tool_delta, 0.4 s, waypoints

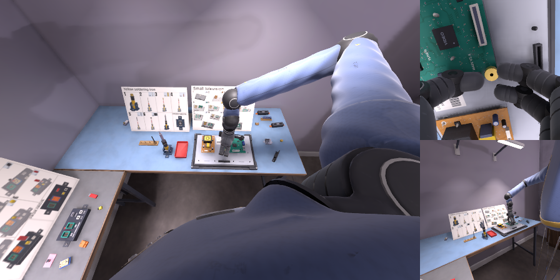R 95 739 457, -1 100 -2, -31 -2 -95, 13, tips 0 -19 159, 15 17 160, -15 16 160. Base. Head -22 54. Camera 1570, 0 81 58, 100 0 0

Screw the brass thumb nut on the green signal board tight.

R502499500500502411500t500500500i500500500m500500500 B500500500
